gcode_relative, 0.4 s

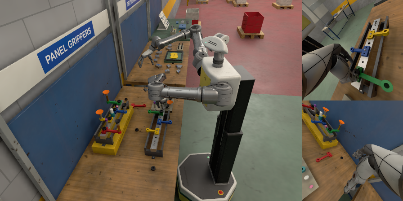R 501 -551 332, 0 0 -100, 98 20 0, 104, tips 9 -10 133, 25 112 135, 7 113 135, -11 113 131. L 412 -136 140, 0 -1 -100, 55 -83 1, 26, tips 14 -21 134, 16 -80 136, 7 -47 80, -11 -44 71. Base. Camera 499 1125 1134, -1 -81 -58, -100 5 -5

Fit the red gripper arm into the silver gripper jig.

T1 G91 G1 X0.2 Y0.6 Z0.2
T2 G91 G1 X31.8 Y72.5 Z43.9 A0.1 B0.2 C17.4 S26.3
